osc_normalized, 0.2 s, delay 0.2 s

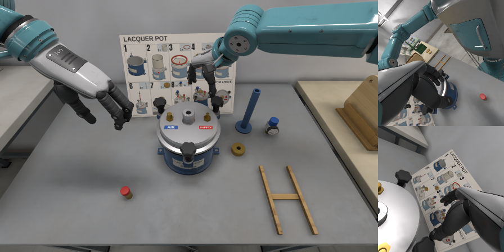R 611 -40 947, 0 -1 -100, 83 56 -1, 80, tips 7 4 125, 21 99 125, 4 99 125. L 400 162 1034, 0 0 -100, 18 98 0, 43, tips 16 -18 124, 22 -76 125, 4 -76 125. Base. Head 0 50. Camera 177 0 1281, 64 0 -77, 0 -100 0

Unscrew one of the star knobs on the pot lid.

[-0.033, -0.025, 0.000, 0.000, 0.000, 0.000, -0.86, 0.018, -0.032, -0.004, 0.000, 0.000, 0.000, 0.000, 0.000, 0.000, 0.000, 0.000, 0.000, 0.000, 0.000, 0.000, 0.09, 0.000, 0.000, 0.000, 0.000, 0.000, 0.000, 0.000, 0.000, 0.000, 0.000, 0.000, 0.000, 0.000, 0.000]
